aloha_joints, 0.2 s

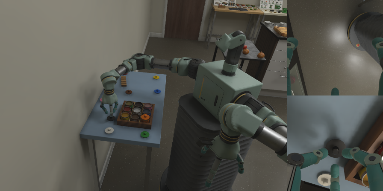R joints 83 49 -86 86 -129 107 38, 543 -333 53, 0 0 -100, -82 57 0, 31, tips 0 -24 146, 20 12 146, -20 11 146. L joints 129 72 -100 125 -113 133 -84, 329 353 265, 0 0 -100, 0 -100 0, 142, tips 0 82 147, 71 -41 147, -71 -41 147. Torso joints 330. Base. Camera 791 695 908, -34 -75 -57, -92 39 4
[2.245, 1.262, -1.741, 2.186, -1.980, 2.319, -1.458, 1.00, 0.000, 0.082, 0.147, 0.071, -0.041, 0.147, -0.071, -0.041, 0.147, 1.440, 0.863, -1.497, 1.503, -2.247, 1.862, 0.658, 0.22, 0.000, -0.024, 0.146, 0.020, 0.012, 0.146, -0.020, 0.011, 0.146, 0.330, 0.000, 0.000, 0.000]

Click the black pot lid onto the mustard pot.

[2.245, 1.262, -1.741, 2.186, -1.980, 2.319, -1.458, 1.00, 0.000, 0.082, 0.147, 0.071, -0.041, 0.147, -0.071, -0.041, 0.147, 1.416, 0.863, -1.493, 1.502, -2.250, 1.839, 0.668, 0.22, 0.000, -0.023, 0.146, 0.020, 0.012, 0.146, -0.020, 0.012, 0.146, 0.330, 0.000, 0.000, 0.000]
